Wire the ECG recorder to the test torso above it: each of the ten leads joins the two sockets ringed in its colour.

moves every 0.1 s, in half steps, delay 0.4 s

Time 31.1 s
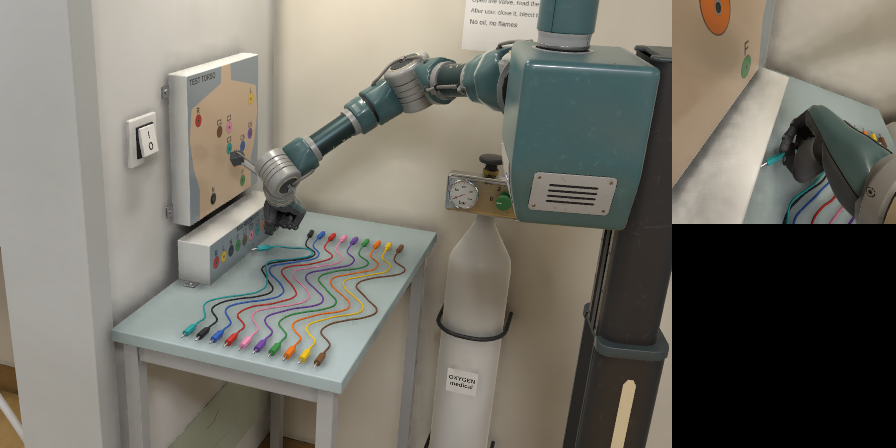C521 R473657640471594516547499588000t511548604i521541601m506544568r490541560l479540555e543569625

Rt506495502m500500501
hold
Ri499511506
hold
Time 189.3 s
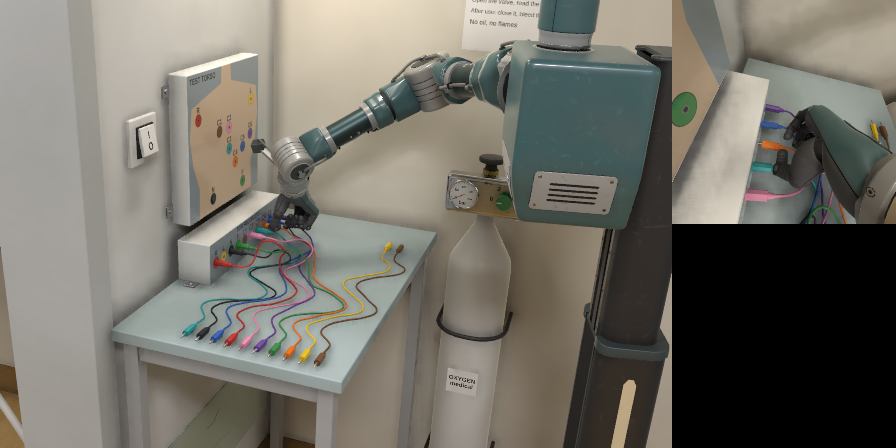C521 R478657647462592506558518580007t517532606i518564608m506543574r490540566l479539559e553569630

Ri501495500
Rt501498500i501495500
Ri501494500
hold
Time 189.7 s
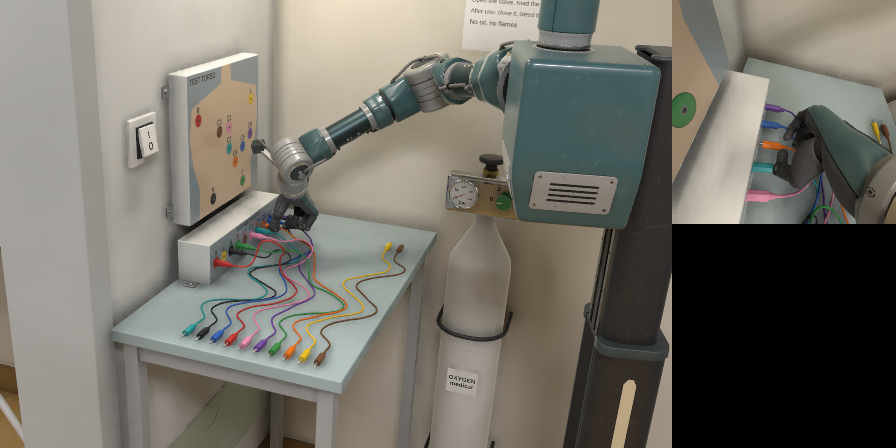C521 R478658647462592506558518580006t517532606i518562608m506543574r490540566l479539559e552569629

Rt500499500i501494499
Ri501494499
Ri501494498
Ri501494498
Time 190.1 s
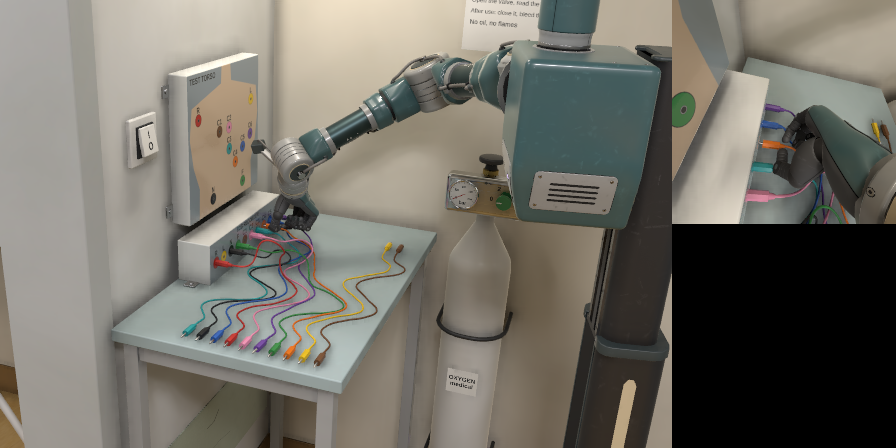C521 R478658647462592506558518580003t518532607i519557609m506543574r490540566l479539559e552569629

Rt500503499i500497498
Rt500510496i501492495m500500498r500501498l500500498
Rt501515492i502487490m501500497r500500497
Rt502517491i503485489m500500497r500500497l501500497
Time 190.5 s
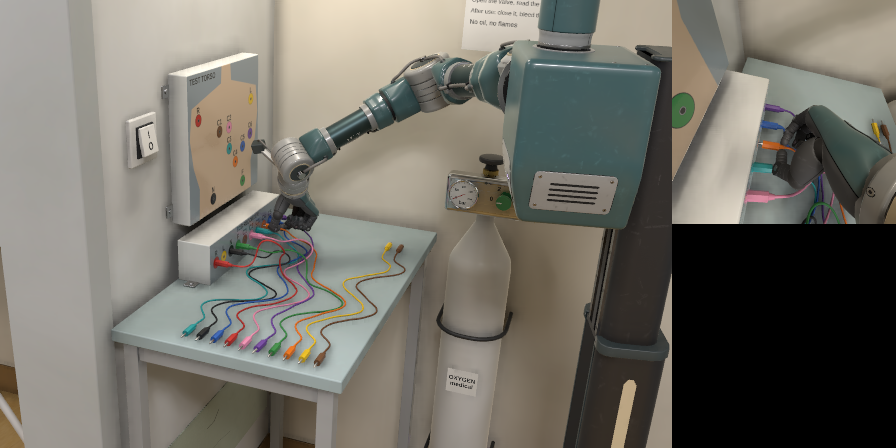C521 R478658647462592506558518579002t518531607i519553609m506543574r490540566l479539559e553569629

Rt502517490i503484489m500500497r500500497
Rm500500497r500500497l501501498
Rt502517490i503486491m500500497r500500497l501501498
Rt503518489i503486490m500500497r500500497l500500498
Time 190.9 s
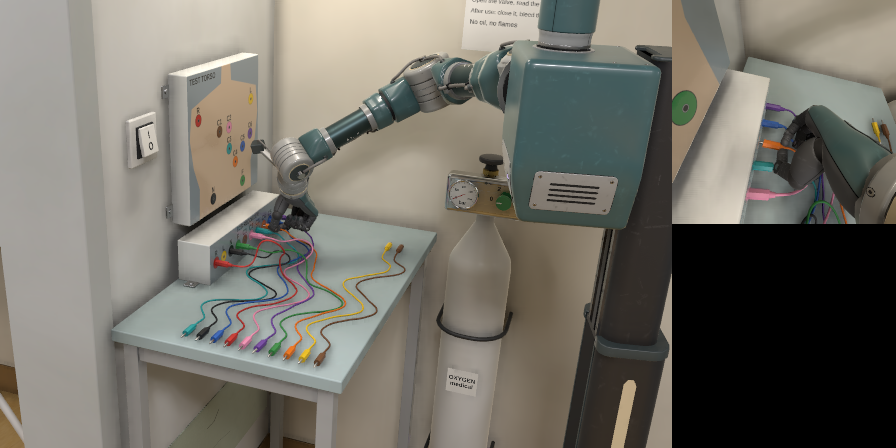C521 R478658647462592506558518580000t517533607i519552608m506543572r490540564l478539558e552569629

Ri503485489m500500497l500500498
Rt503515491i503487491m500500497r500501497l500500498
Rt502511494i502490494m500500497l500501498
R499496499t502513493i502489493l500501498
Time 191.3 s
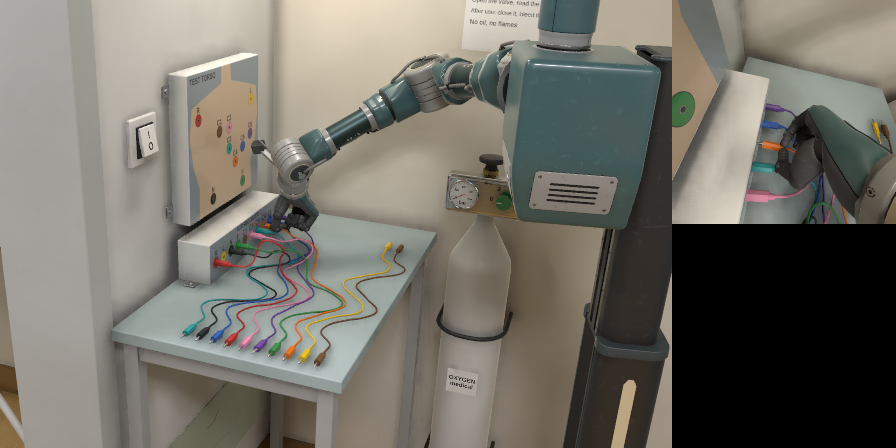C521 R478658647462592506558518580000t516534607i520549607m506544568r490540560l479540555e552569629

R496496499t503515492i503488492m500501498r500501499
R492496500t503516491i503486490l500501499
R487494501t503518490i503485489m500501499r499502499
R483494503
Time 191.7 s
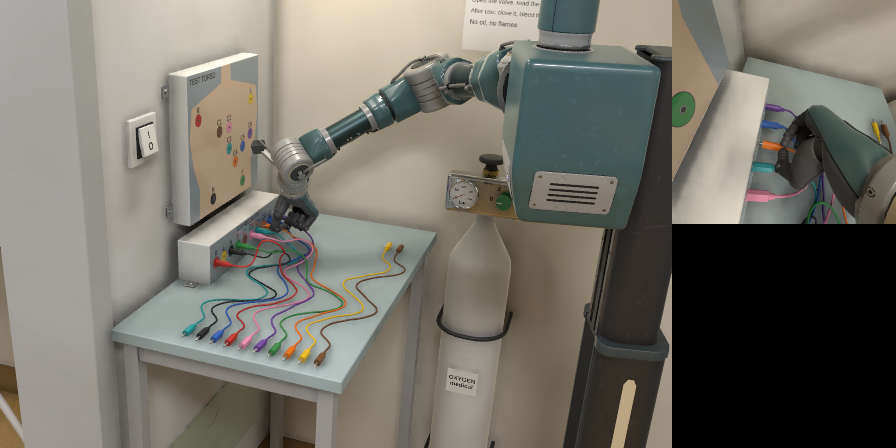C521 R478658647462592506558518580000t516534607i520549607m506544564r490541557l479540552e552569629

R480492503
R477492503t504517489
R473492504
R469494505
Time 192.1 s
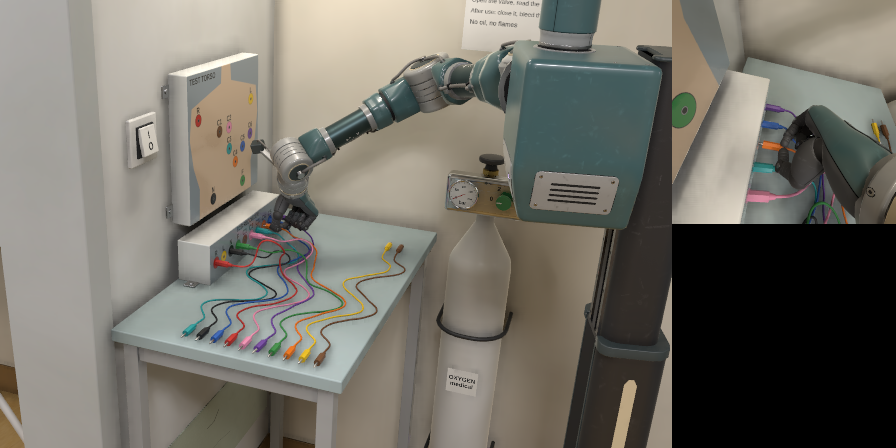C521 R478658647463593506558518579000t516535607i519550607m506545563r490542556l478542551e552569629

R469494505
R469492505
R467492507
hold
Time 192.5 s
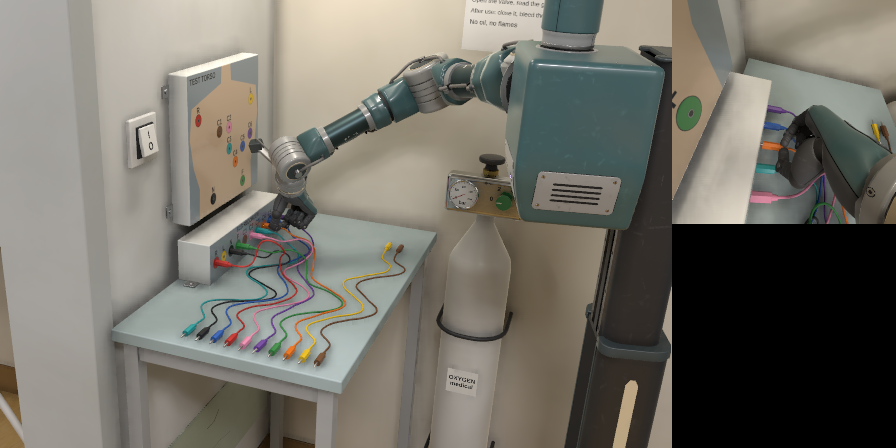C521 R477657648463593506558518579000t516536607i519550608m506545562r490543556l478542551e551570629

hold
R487496501499500501500t504519487i504481486m500500501
R504498499499500499500t505523484i505479483r500500501e508488506
R509498497t504517489i503486489m500500502r500499502l500499501
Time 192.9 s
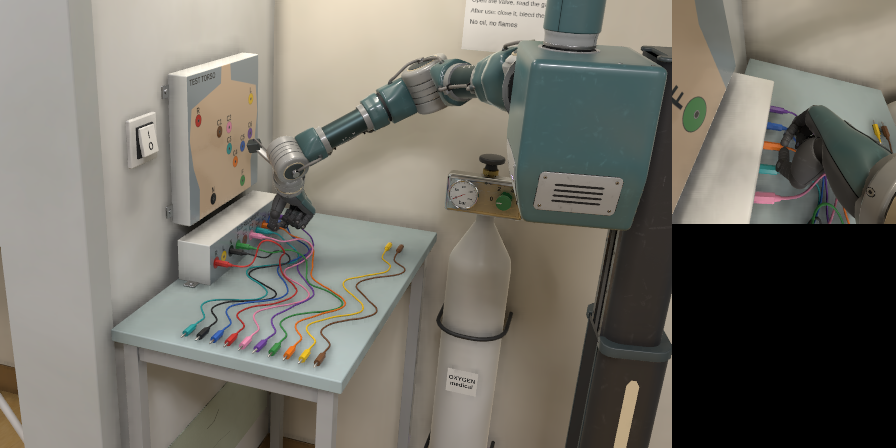C521 R477658648463593506558518579000t515536607i519550608m506545562r490543556l478542551e550570628

Rt503505496i500500497m500500504r500498506l501498506
Rt502496500i498511500m500497508r500499506l500499505
Rt502494501i498513501m500499509r500499504l500499504
Rt502493502i498512502r500500502
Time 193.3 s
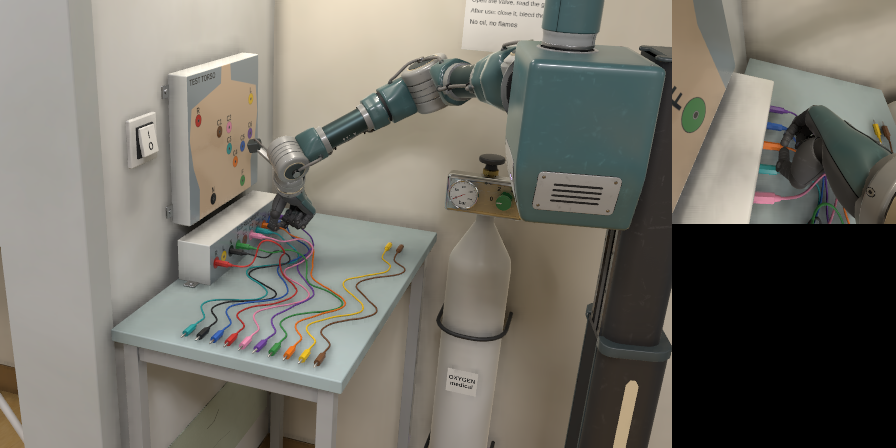C521 R477658648463593506558518579000t515536607i519550607m506545563r490543556l478542551e550569629

Rt502496500i499510501m500501503r500500502l501500502
Rt501498499i499508501r500500502
R507500502r500500502l501500502
R510494502
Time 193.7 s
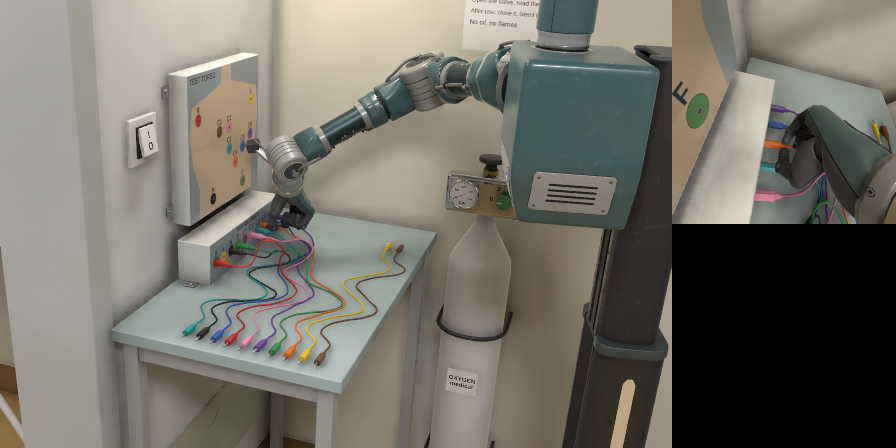C521 R476657648464593505558518579001t517534606i519558607m506543571r490541562l478540556e550568629

R514486500t500501500i499505502r500499501
R518474499i499504502r500499501
R517468495i500499501
R518472493500506500500t499501500i500496499
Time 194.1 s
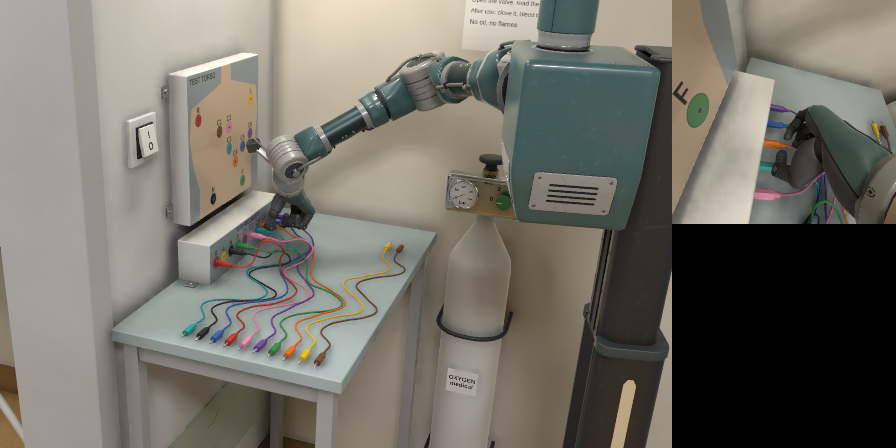C521 R476657647464593505558518579008t518530606i518563607m507544574r490541565l479540558e550568629

R518482490501514499500t499495500i500501499
R528488492503524497500t498489502i499508499
R537488489501530499500t498485502i498513501
R551486489501534499500t497483509i498516509
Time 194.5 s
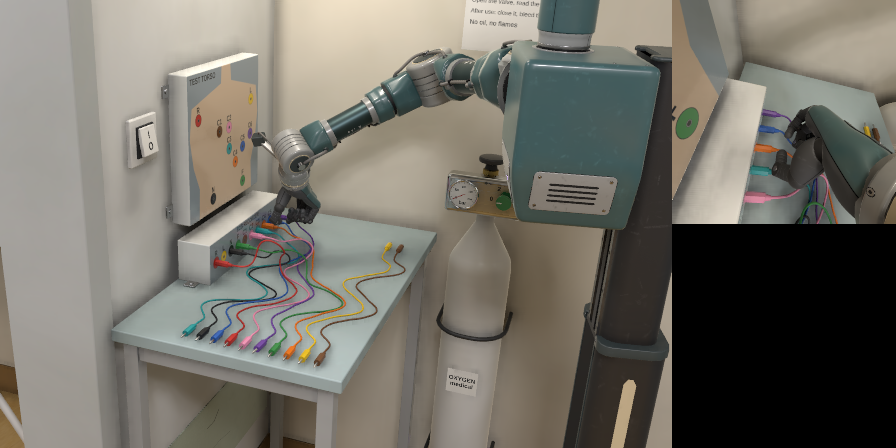C521 R480653648464593506559518579010t518531606i517568609m507544574r490540566l479540559e554566631

R561486488501536496500t499485514i499513516
R564488488501538496500t500489513
R564490488501538496500i500505506
R565490489503538497500i500502502
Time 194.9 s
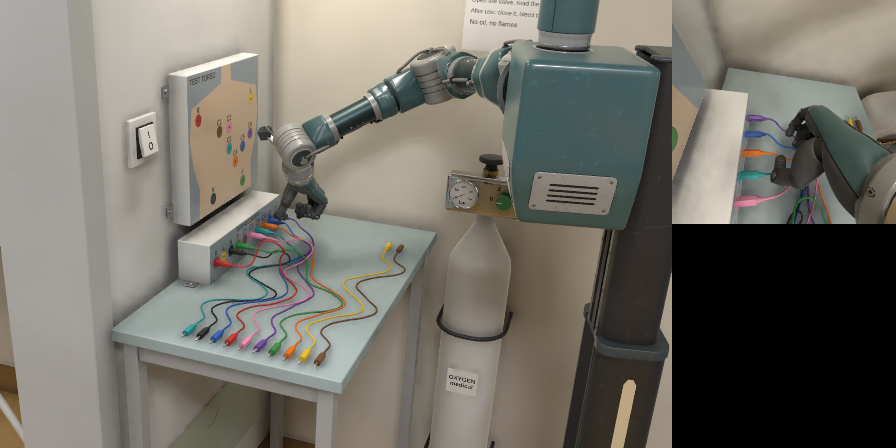C521 R485650646466593512570517570023t516521608i516574608m507544574r490540566l479540559e556565631

R569490491503538497500t500499501
R569492491501538496500
R567494491501538496500
R565494492501538496500
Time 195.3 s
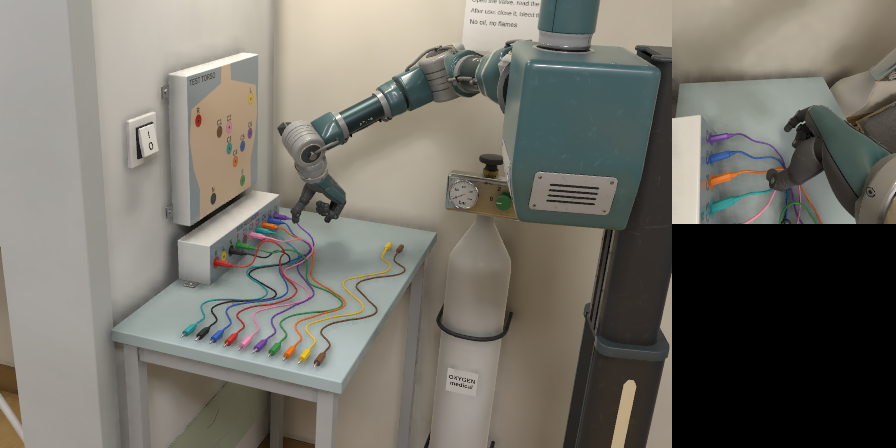C521 R497648644472594521586514549046t515505623i515588624m507544574r490540566l479540559e560565633

R564496494500538497500
R562498498500538497500
R557498498503538497500
R548500501503534497500
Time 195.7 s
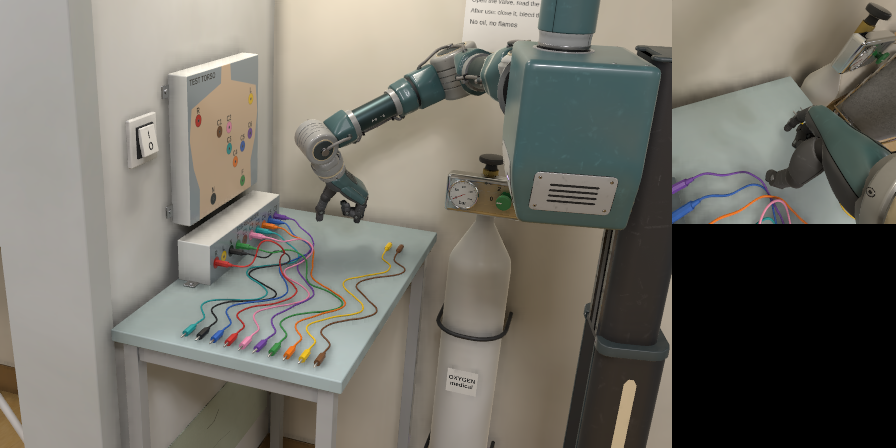C521 R512646643481594529596512524047t515504624i515590625m507544574r490540566l479540559e566563634

R535502502500530497500
R524502504500524497500
R516502504501518499500
R508502503501512499500
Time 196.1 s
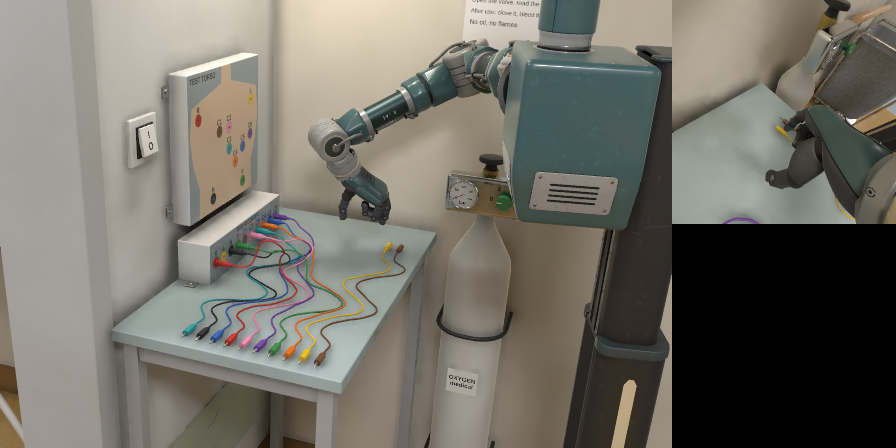C521 R524646643492594534599510497048t515504624i515590625m507544574r490540566l479540559e572562635

R504502501
R503500500500504500500
hold
R501498499
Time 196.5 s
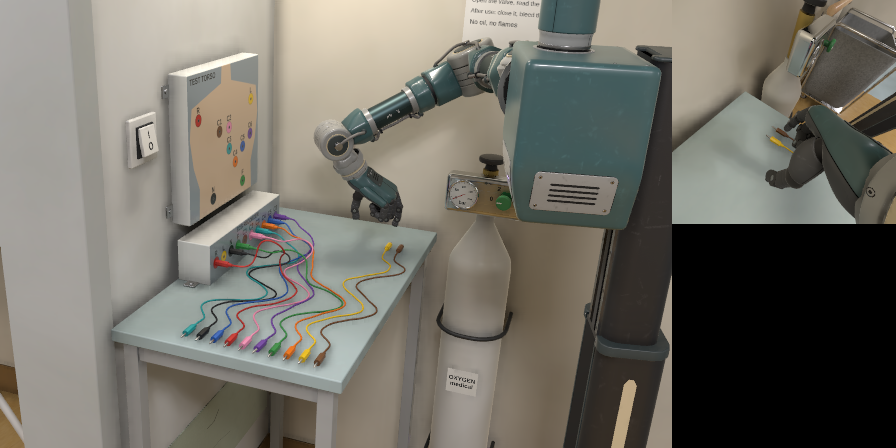C521 R530646644499594535598508480048t515504624i515590625m507544574r490540566l479540559e574562635

hold
hold
hold
R500506497500498500500
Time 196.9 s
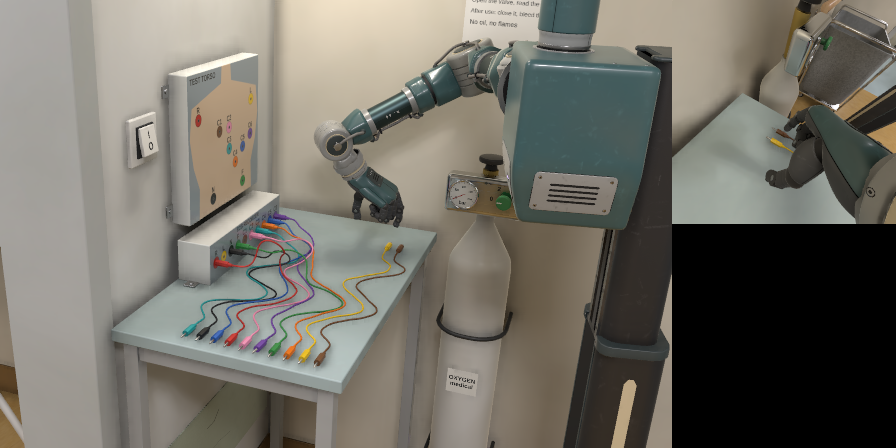C521 R531647645501593536597508476048t515504624i515590625m507544574r490540566l479540559e574562635

R500514494
R499524493500496500500
R499530493
R497536494501496501500e480508497
R499538496
R499532496
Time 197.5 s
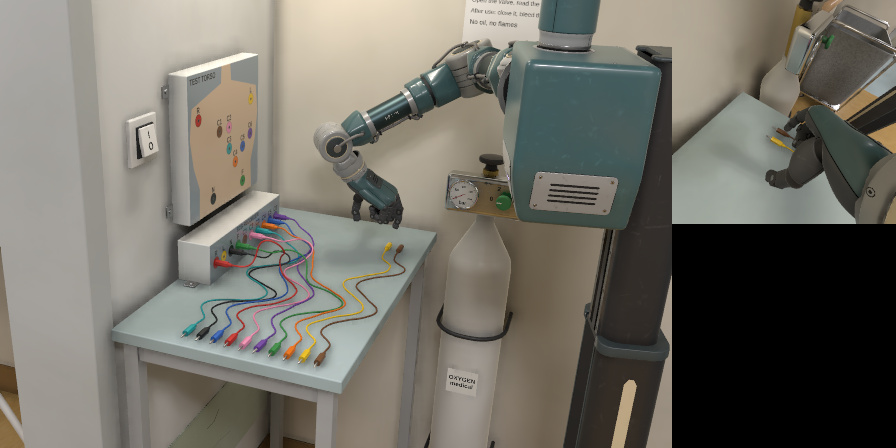C521 R531648645501593535597508477048t515504624i515589625m507544574r490540566l479540559e573562635

R503524497
R503512497
R503506497
hold
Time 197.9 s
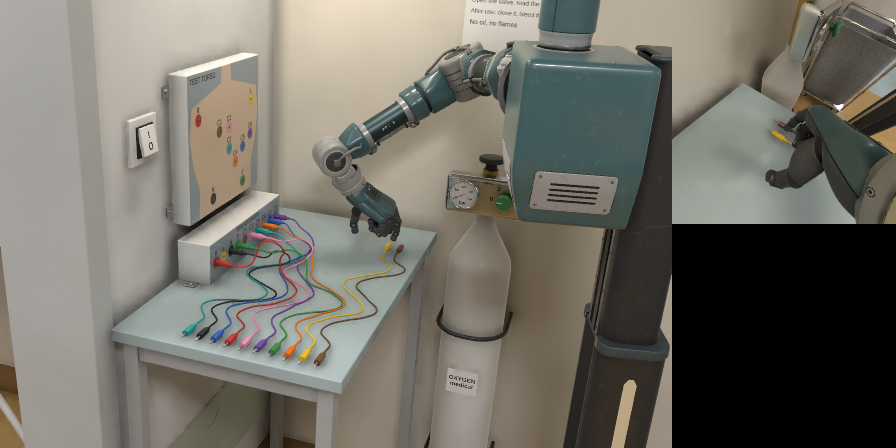C521 R530656644499593536597509479048t515504624i515589625m507544574r490540566l479540559e569564634

hold
Rt500501499i500497496
R501500499t500505498i500496499
Rt501514500i501487500m500500498r500500498l500500499
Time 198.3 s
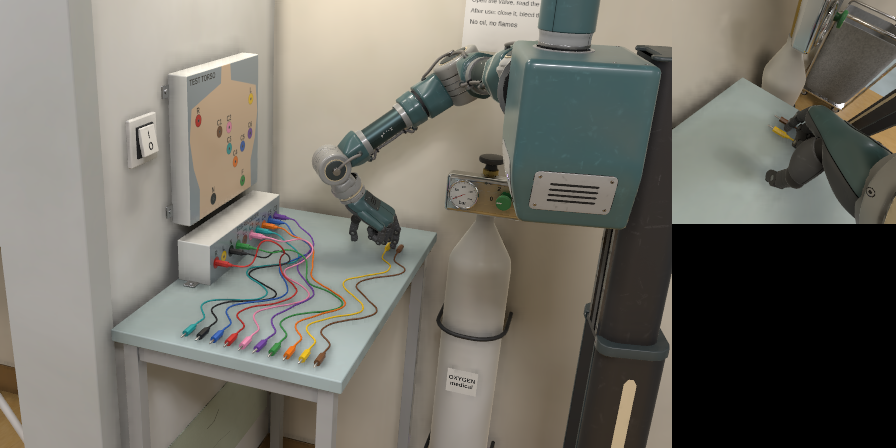C521 R530659644499593536597509479048t515504624i515589625m507544574r490540566l479540559e568566634

Rt500501497i500500498m500500501r500500501l500499501
Rt500502501i500497499m499500500r500500499l500499500
Rm500500499l500500499
R500500497t500504499i501495498m500500497r500500497l501501498
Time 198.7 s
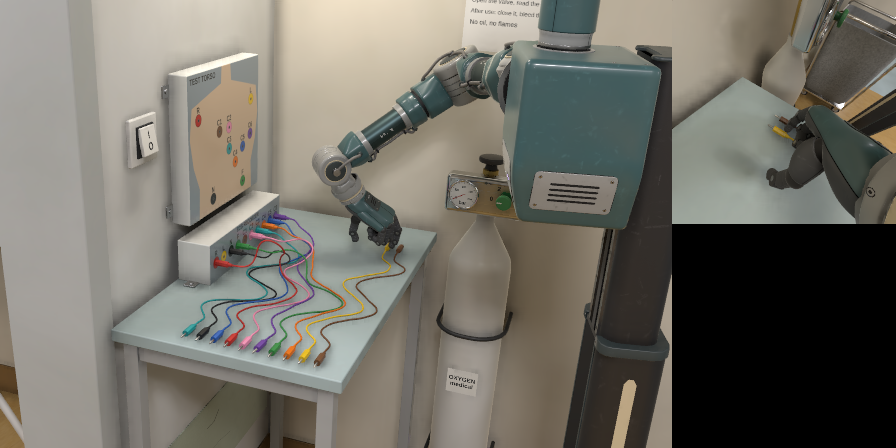C521 R530660644499593536597509479042t515507622i515586623m507544574r490540566l479540559e568566634

R501504499t500495497i500504496m500500501r500500501l501500501
R501508501t499497493i499503492
R501510501500500497500t499497494i499502492
R501512501499500496500t500503491i500497492
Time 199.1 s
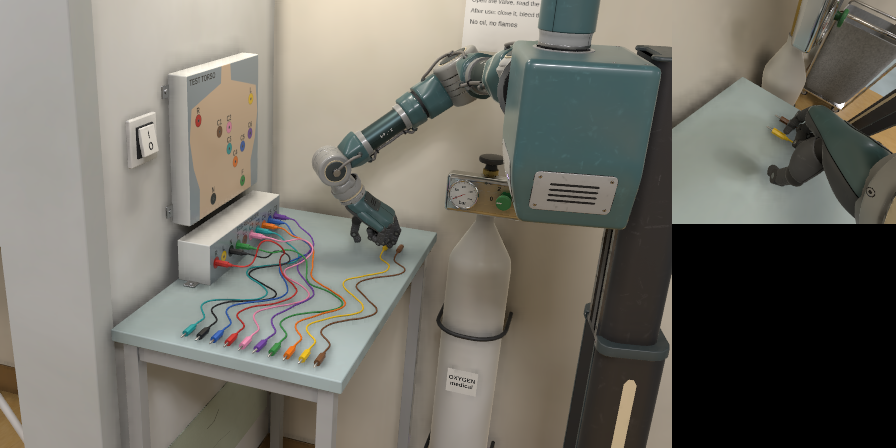C521 R530660644499593536597509479036t516511623i515581622m506544573r490540565l478539558e568566634

R501512501499500493500t501505491i501496493
R501512504499500493500t501506492i501495496
R501510501t501505495i501496498
R503508500499500496500t500505498i500496500
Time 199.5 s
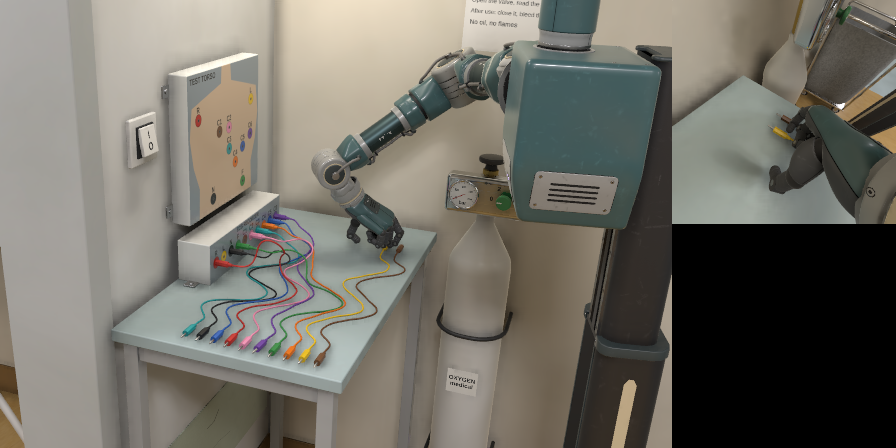C521 R530662644501593536598507479038t515510616i515582613m506544574r490540566l479539560e567567634

R501504499499500493500t500505499i500496500
R501502499i501496499m500500499r500500499l500500499
R499502499500500497500m500500498r500500498l500501498
R501500499t500504499i500496499m500500497
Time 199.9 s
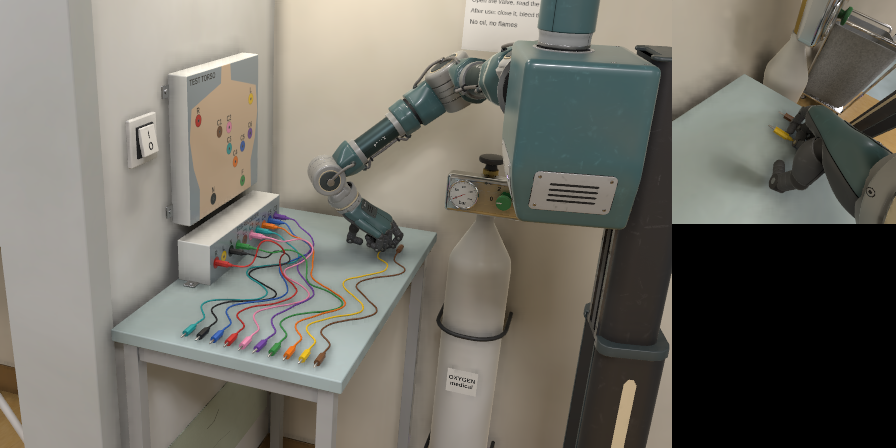C521 R530664645504594535598503479028t516517607i516576608m506544574r490540566l479539560e564569633

Ri500496499m500500497r500501498l500501498
Rt500499500i500499501m500500502r500500502l500499502
Rt501503501i500498501l500499502
hold
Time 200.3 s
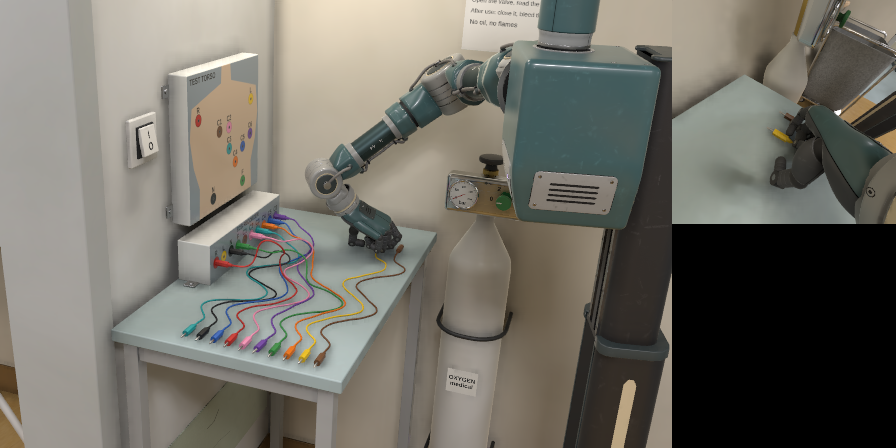C521 R530665645508594534598500479021t516521606i517572607m506544573r490540565l479539558e562570632

hold
Rt501508497i502491497m500500499r500500499l500500499
Rt501516493i503483492m500500497r500500497l501500497
Rt502517493i503483492m500500497
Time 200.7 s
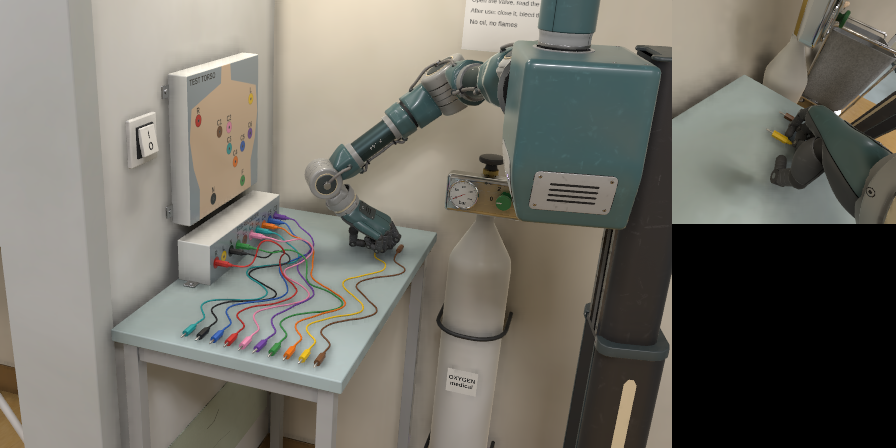C521 R530665645508594534598500479017t517524606i517569607m506544574r490540566l479539559e562570632

Rt500493503i499508504m500500502r500500501l500500501
Rt499487505i497514507m500500502l500500502
Ri498513506m500500502
Ri499507502m500500501l500500501
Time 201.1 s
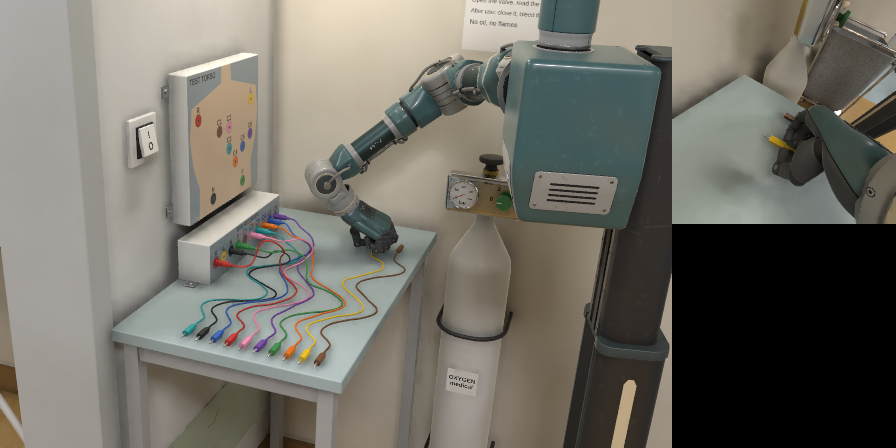C521 R530665645508594534598500479000t518537602i519556602m506543572r490540564l479539558e562570632

Rt500499501i500502500
hold
Ri500499500
R503500500
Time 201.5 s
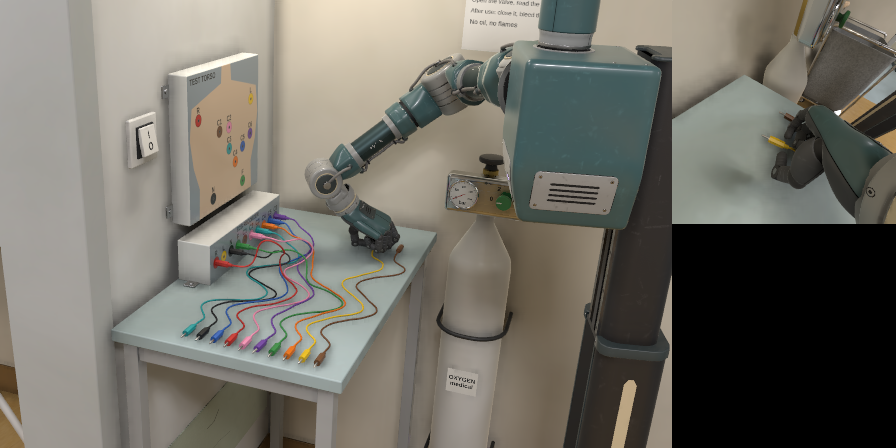C521 R530665645508594534598500479013t517527606i517567608m506543574r490540566l479539559e562570632

R503502500
R503504500
R501504499
R501504499
R501506499
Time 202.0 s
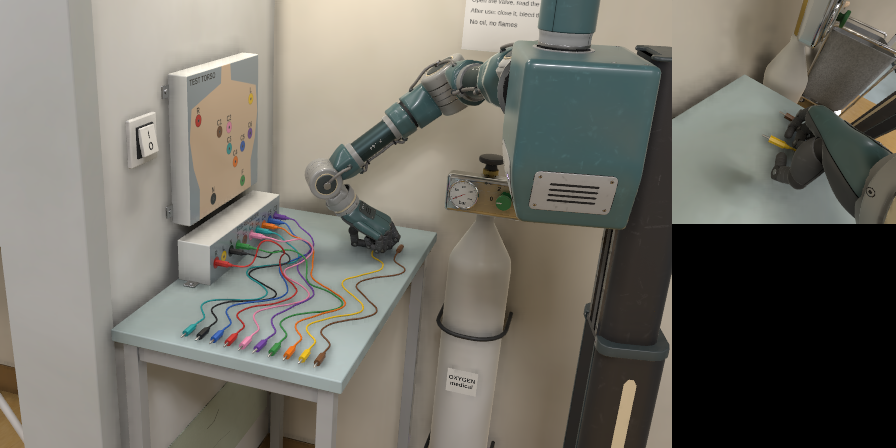C521 R530665646508594534598500479013t517527607i517568608m506543574r490540566l478539560e562570632

R501498499
hold
hold
hold
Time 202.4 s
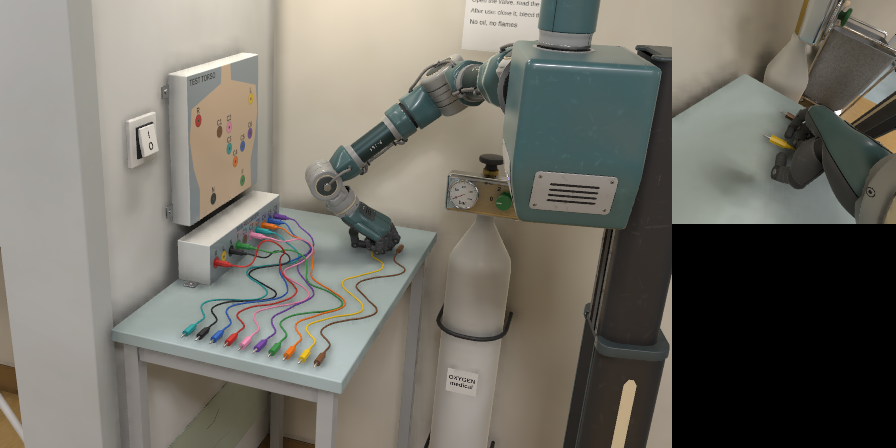C521 R530666646508594534598500479013t518527606i517567608m506543574r490540566l478539560e562571632

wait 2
Rt500503500i500497500
Rt500504500i500495500
Rt500504500i500495500
Rt500503500i501495500
Ri501495500
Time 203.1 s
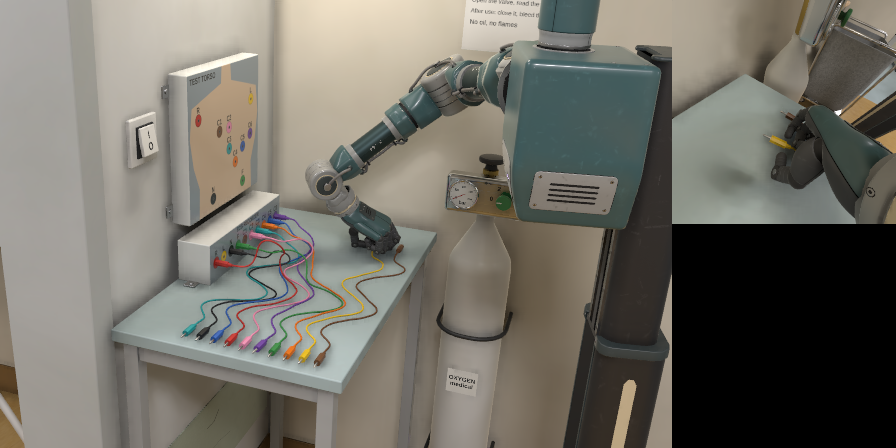C521 R530666646508594534598500479013t517527606i517567608m506543574r490540566l478539560e562571632

Rt500502500i501495500
Rt500502500i500495500
Rt500503500i500495500
Rt500499500i500499500
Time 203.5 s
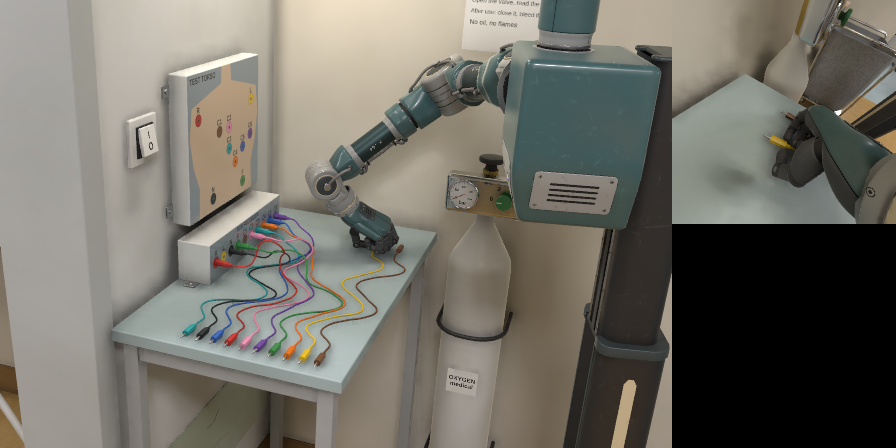C521 R530666646508594534598500479006t518531607i518562608m506543574r490540566l478539560e562571632

Rt500505497i501494496m500500498r500500499l501500499
Rt501511494i502489493m500500497r500500497l501500497
Rt502515492i503487491m500500497
Rm500500497r500500497l501500497
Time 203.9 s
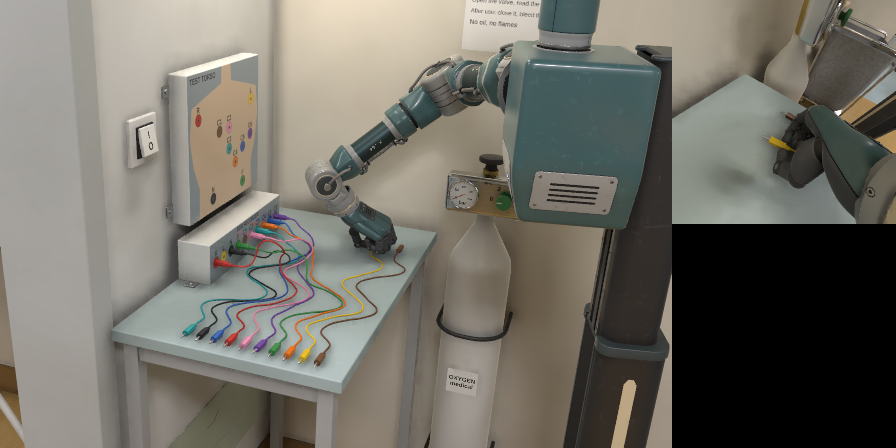C521 R530666646508594534598500479002t518533607i518557609m506543574r490540566l478539560e562571632

Rt502515493i503486492m500500497r500500497l501501497
Rm500500497
Rt502514492m500500497r500500497l500500498
Ri503486491m500500497l500500498
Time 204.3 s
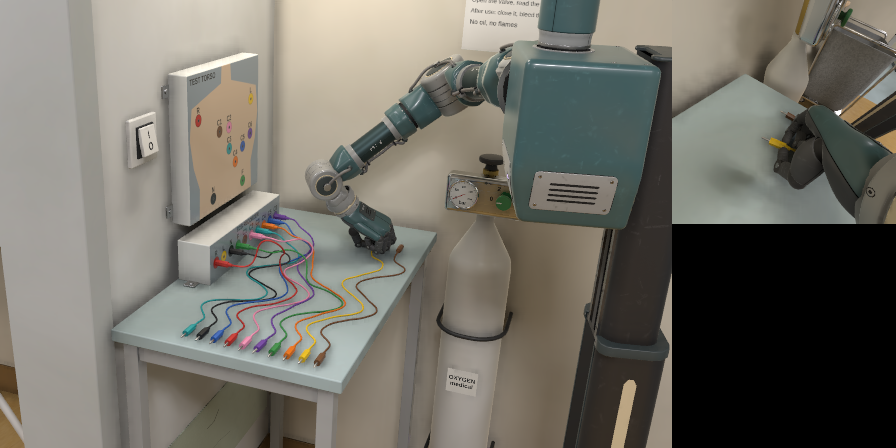C521 R530666646508594534598500479000t518535606i519555607m506543571r490540563l479539557e562571632

Rm500500497r500501497
hold
Rm500501498l500501499
hold
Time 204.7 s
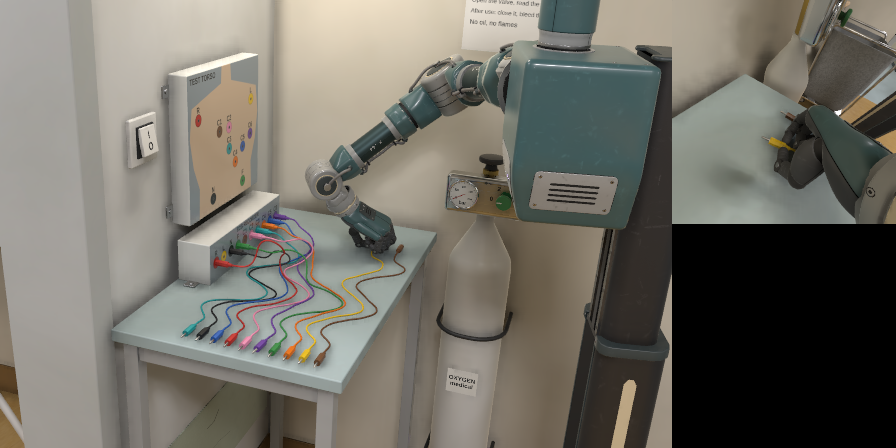C521 R530666646508594534598500479000t518535606i519555608m506543568r490540560l479540554e562571632

Rm500501498r499501499l500501499
R501500499
hold
Rr500502499l500501499
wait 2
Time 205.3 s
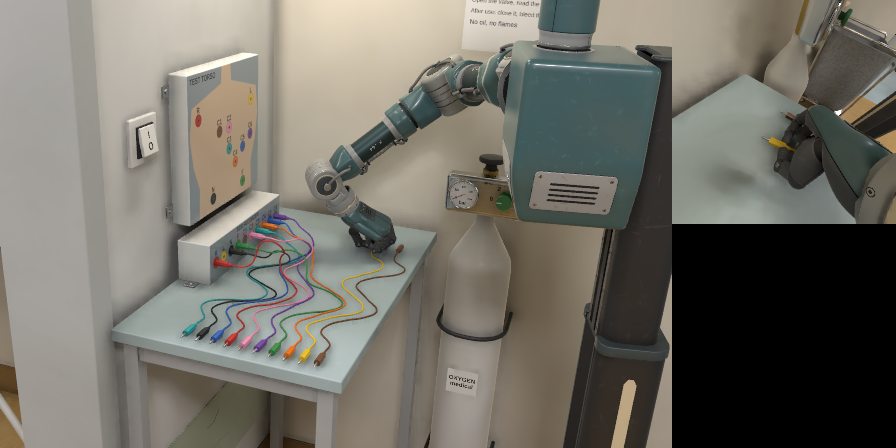C521 R530666646508594534598500479000t518535606i519555608m506545563r490541557l478541552e562571632

R501496499
R501492499
R499480496500496500500
R496466493500488500500
R489456486500480500500
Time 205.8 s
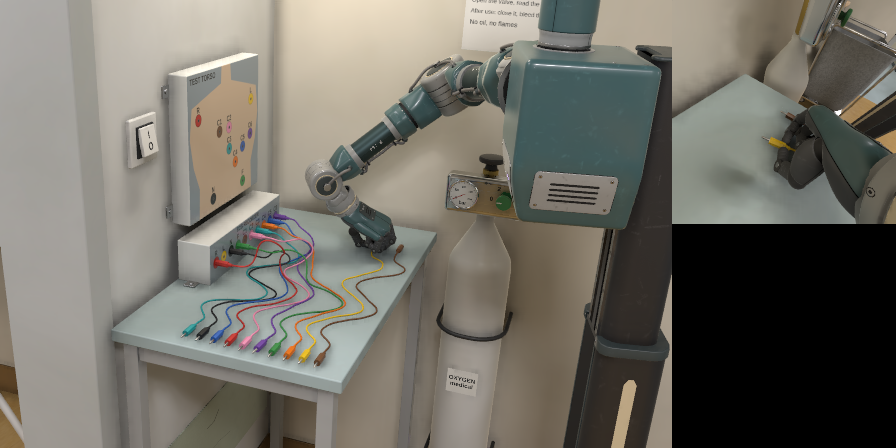C521 R530666646508594534598500479000t518535606i519555608m506545563r490543556l478542551e562571632

R482454479500474503500
R472458469500470503500
R464462463501466501500
R455470457500464500500
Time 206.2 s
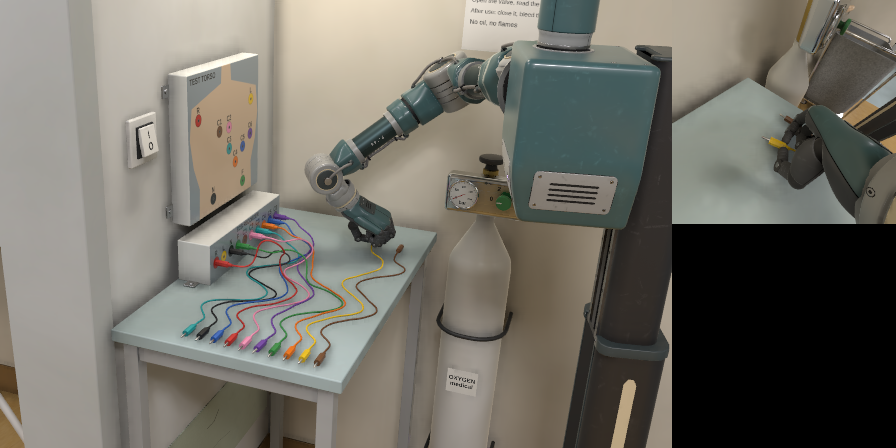C521 R529661645506594534599500484000t518535606i519555608m506545563r490543556l478542551e563569632

R454474456500464500500
R452480454501464501500
R451484453501462501500
R448486453501462501500
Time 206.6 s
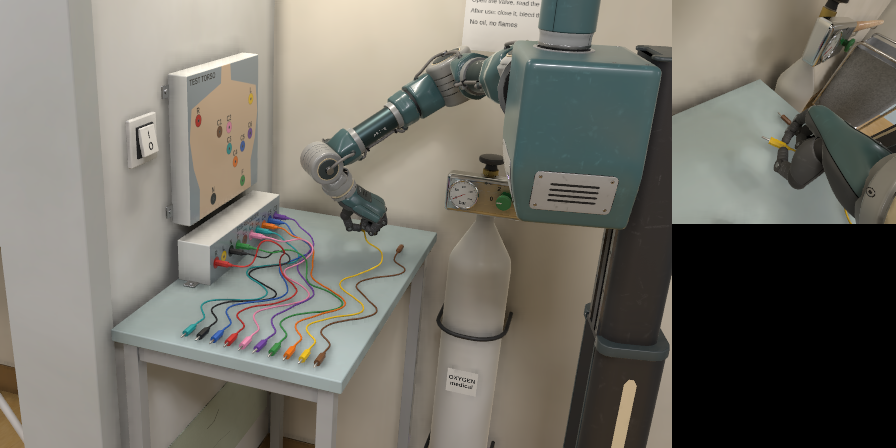C521 R522653639497594535600501507000t518535606i519555608m506545563r490543556l478542551e564566633

R448490453500464503500
R447492451499464501500
R447494451499464501500
R444496451501464501500
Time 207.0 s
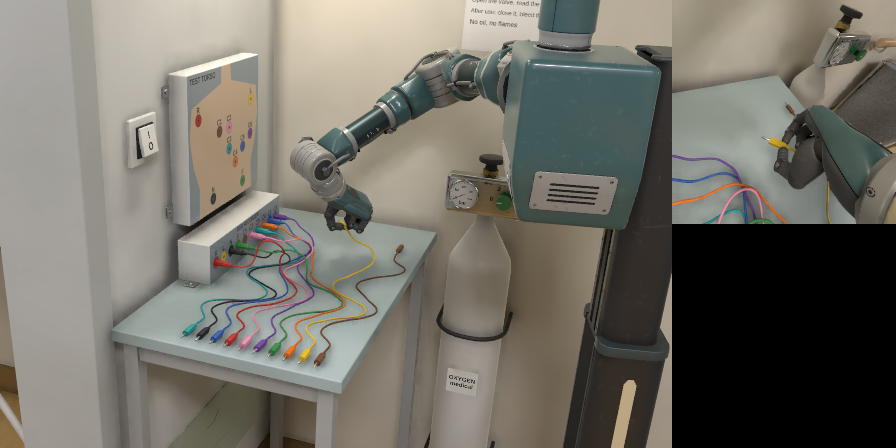C521 R511649630488594532594501533000t518535606i519555608m506545563r490543556l478542551e558567632

R443500450501464501500
R441502448500462503500e455500480
R441504451500462503500e456500478
R438508451500464503500
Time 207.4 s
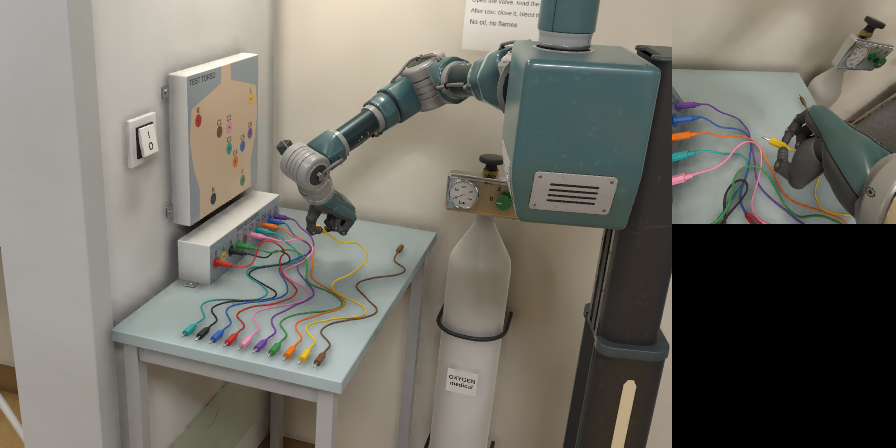C521 R499648620479594527583502556000t518535606i519555608m506545563r490543556l478542551e550569629

R438512451499464501500
R437518455500466503500
R440522461500470503500t502515491i503485490
R448524470501476501500
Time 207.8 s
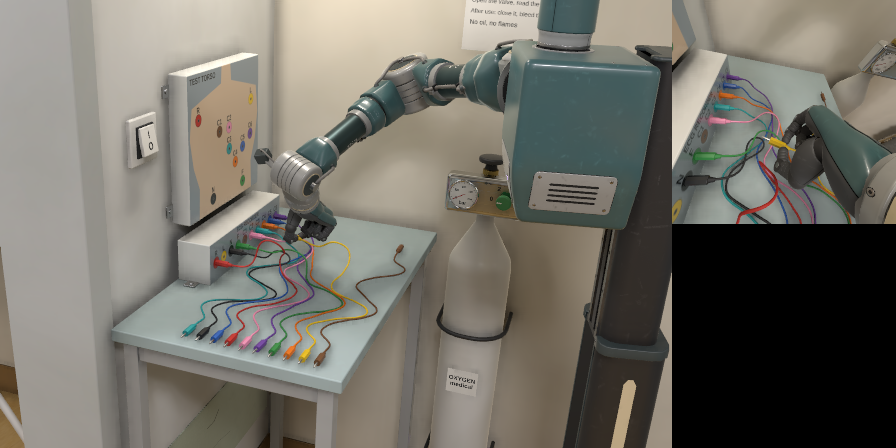C521 R486649610472594521565502576000t518535606i519555608m506545563r490543556l478542551e541569624

R461524480500482500500
R473522490500490500500
R483516497
R492510497
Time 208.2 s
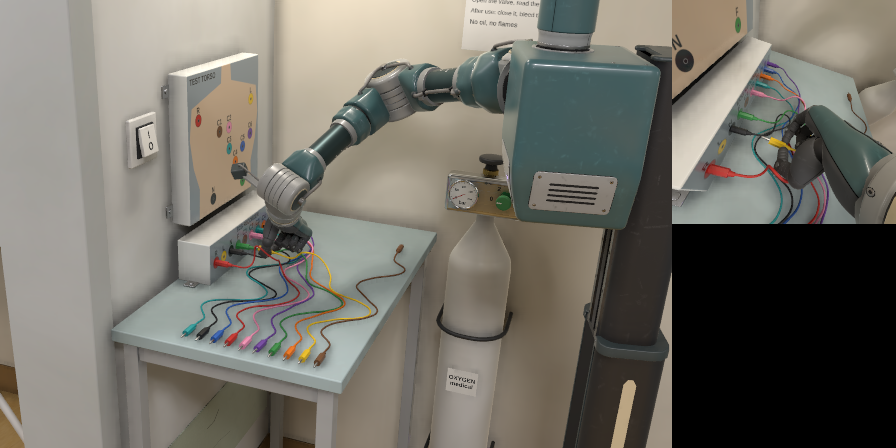C521 R473653601467593514546503589000t518535606i519555608m506545563r490543556l478542551e533572619

R496506499
hold
hold
hold
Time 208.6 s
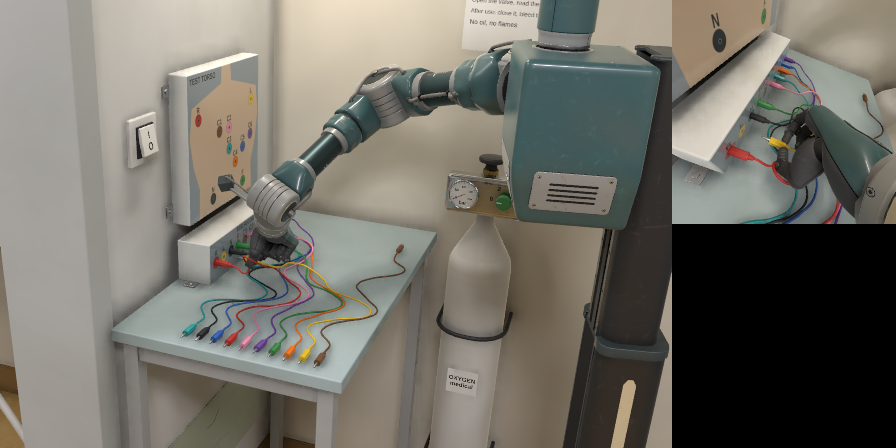C521 R468657600466593512540503591000t518535606i519555608m506545563r490543556l478542551e529574615

R494496503497496494500
R487494504496494487500
R482490507495494483500
R484490504495494483500
R484490507493492484500
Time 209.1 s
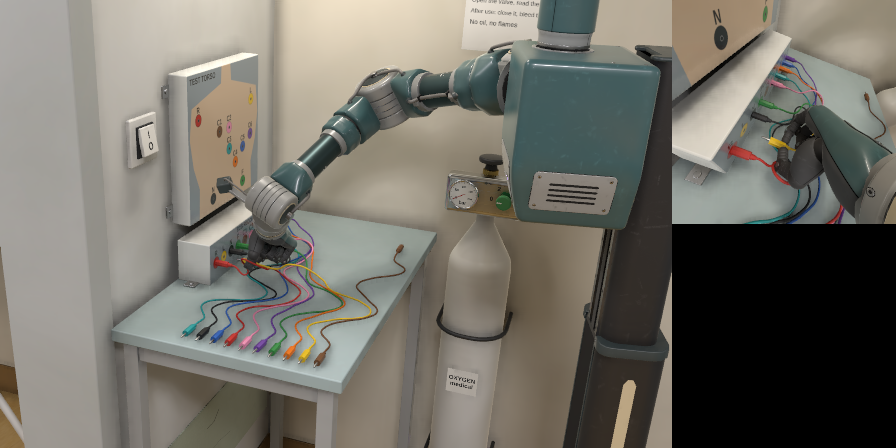C521 R467658600466593512540503591000t518535606i519555608m506545563r490543556l478542551e528575614

R486492506493494484500
R486494506496496490500
R489498503
R493500501
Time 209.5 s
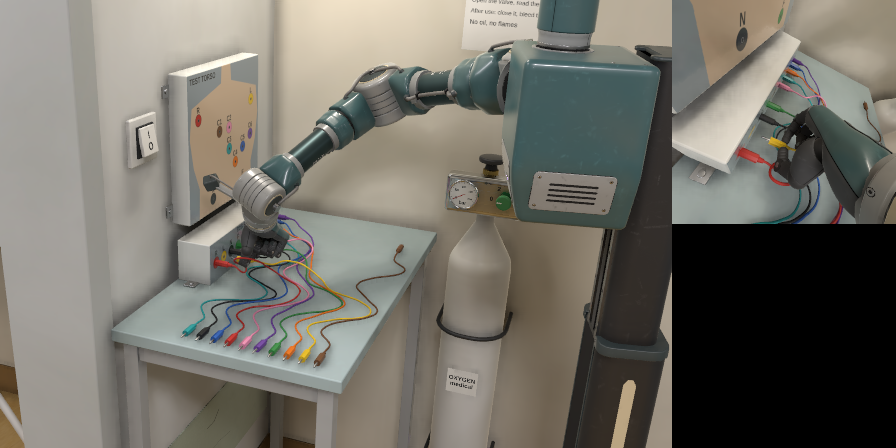C521 R464657601476597507537503593000t518535606i519555608m506545563r490543556l478542551e526573613

R494500500
R497498500
R499496499
R497494497
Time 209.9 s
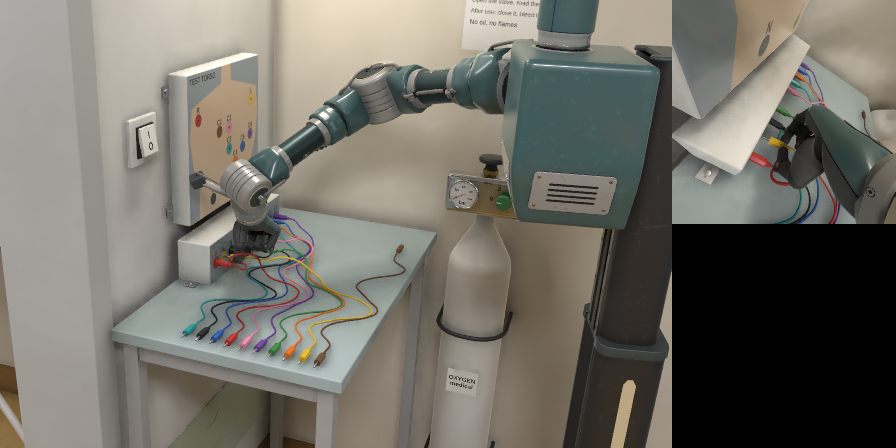C521 R461656602483598503534503594000t518535606i519555608m506545563r490543556l478542551e525572612

hold
R497496497
R496498499
R494500500
